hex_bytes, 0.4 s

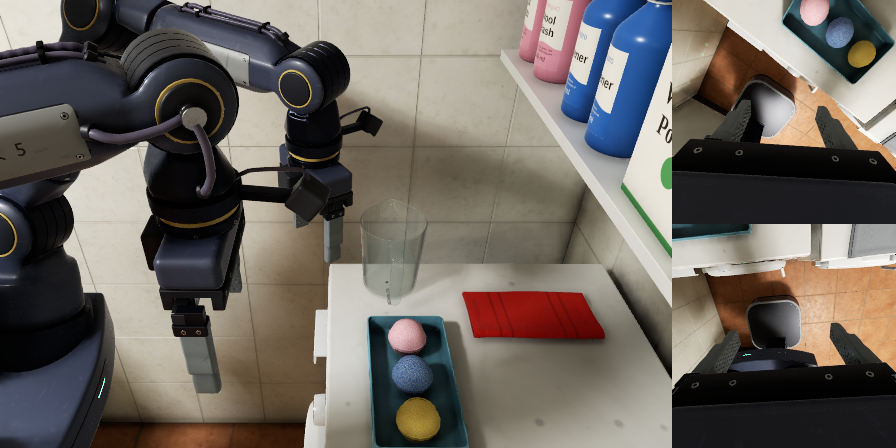R -106 367 351, 0 100 0, 0 0 -100, 110. L -29 455 604, -1 100 0, 51 1 -86, 79. Camera 1567, 0 59 81, 100 0 0

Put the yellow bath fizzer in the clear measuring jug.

800800800800800800000902B9AAE67F27FA5BD482
